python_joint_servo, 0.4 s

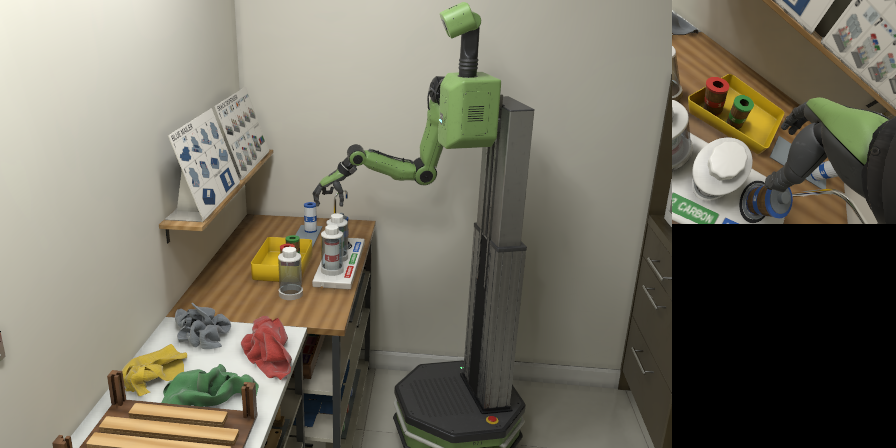R joints 4 11 109 -78 19, 502 -238 239, 0 0 -100, 96 -28 0, 78, tips 15 0 124, 24 93 125, 6 93 125, -10 40 66. Torso joints 939. Base. Camera 838 2260 1141, -13 -92 -37, -99 15 -1
arm.servo_j([0.073, 0.198, 1.898, -1.353, 0.332])
arm.gripper.move(0.078)
arm.move_thumb(0.015, 0.000, 0.124)
arm.move_index(0.024, 0.093, 0.125)
arm.move_middle(0.006, 0.093, 0.125)
arm.move_ring(-0.010, 0.040, 0.066)
torso.move(0.939)
base.move(0.000, 0.000, 0.000)

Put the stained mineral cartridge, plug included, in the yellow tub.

arm.servo_j([-0.099, 0.312, 1.893, -1.213, 0.532])
arm.move_thumb(0.015, -0.001, 0.124)
arm.move_index(0.023, 0.093, 0.125)
arm.move_ring(-0.010, 0.041, 0.065)
